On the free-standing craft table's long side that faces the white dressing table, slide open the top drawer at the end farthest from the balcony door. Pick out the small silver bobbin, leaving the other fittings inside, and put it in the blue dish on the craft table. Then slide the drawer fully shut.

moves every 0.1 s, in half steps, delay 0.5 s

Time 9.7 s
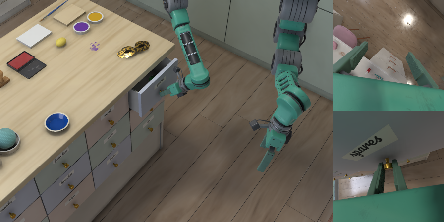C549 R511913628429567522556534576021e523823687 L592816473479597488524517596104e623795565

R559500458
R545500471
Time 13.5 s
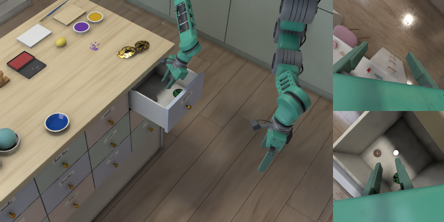C549 R510895625460591489452489587034e534805720 L592816473479597488524517596104e623795565

R492522502
hold
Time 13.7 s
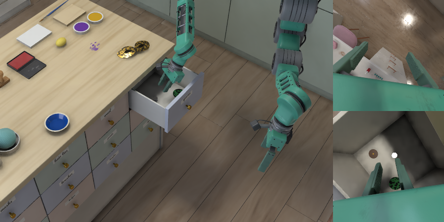C549 R506903626460591487447489584034e539806720 L592816473479597488524517596104e623795565

R500500500
hold
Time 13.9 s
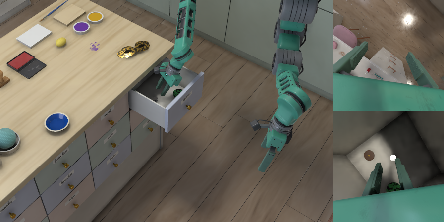C549 R504910627459590485447489584034e542808719 L592816473479597488524517596104e623795565

R500500500
R497504501498502499500
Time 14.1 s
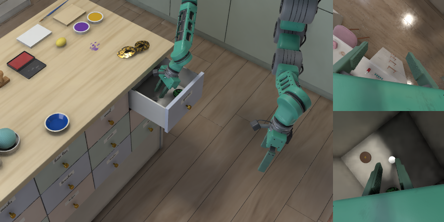C549 R503914628457589484448491585034e543809718 L592817473479597488524517596104e623795565

R496512500497502501500
R493520500495502501500
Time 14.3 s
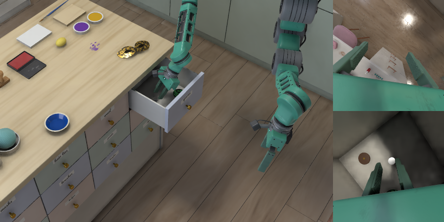C549 R503914628457589484448491585034e543809718 L592816473479597488524517596104e623795565

R486528501492504502500
R485532503490506501500
R486528501488504500500
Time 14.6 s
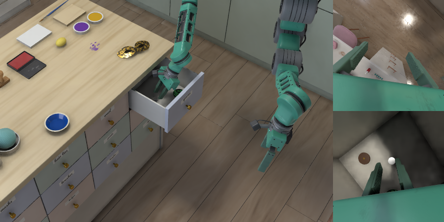C549 R502915628457589483449491585034e544809718 L592816473479597488524517596104e623795565

R488520500491502499500
R492512502494502499500
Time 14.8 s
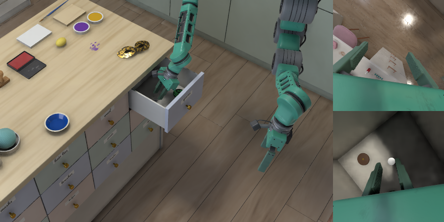C549 R502917628456588482449492586034e544809717 L592816473479597488524517596104e623795565

R496504500
Re508508502
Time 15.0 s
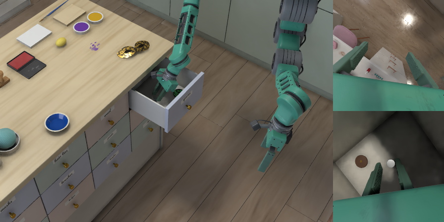C549 R500920628456587480451495587034e548810716 L592816473479597488524517596104e623795565

hold
R498500499500500500480
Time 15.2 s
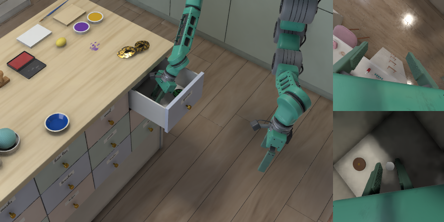C549 R499923628456587477452499588034e552811714 L592816473479597488524517596104e623795565

hold
R500500500
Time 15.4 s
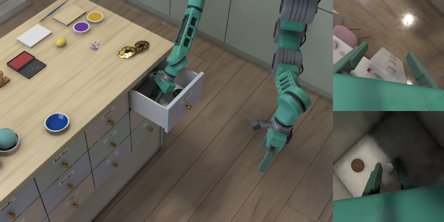C549 R498923628456587476453500588034e553811714 L592816473479597488524517596104e623795565

hold
hold
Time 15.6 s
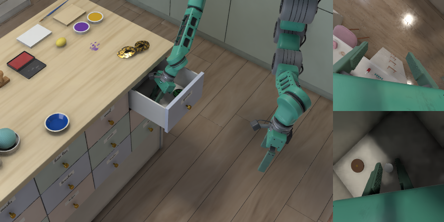C549 R498923628456587476452500588034e554812714 L592816473479597488524517596104e623795565

hold
hold
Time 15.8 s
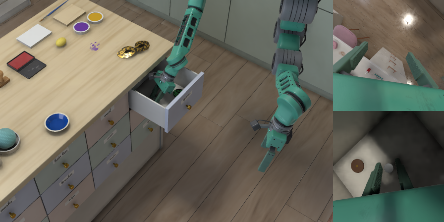C549 R498923628456587476453500588034e554812714 L592816473479597488524517596104e623795565

hold
hold
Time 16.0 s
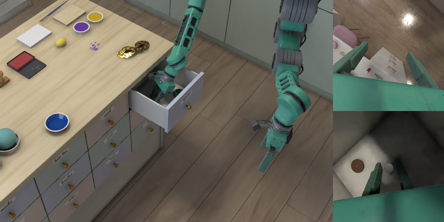C549 R498923628456587476452500588031e554812714 L592816473479597488524517596104e623795565

R500500500500500500492
hold
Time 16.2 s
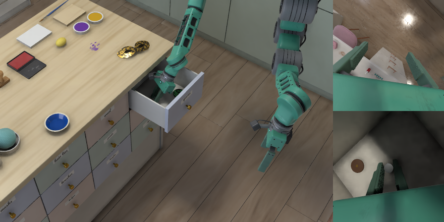C549 R498923628456587476452500588021e554812714 L592816473479597488524517596104e623795565

hold
hold
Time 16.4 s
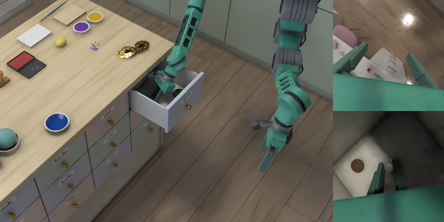C549 R498923628456587476452500588020e554812714 L592816473479597488524517596104e623795565

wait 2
R502490492502498504500
R505476484505496507500
R503454474506492510500
R504440470509490512500
R500432468510490511500
R494426466508492510500
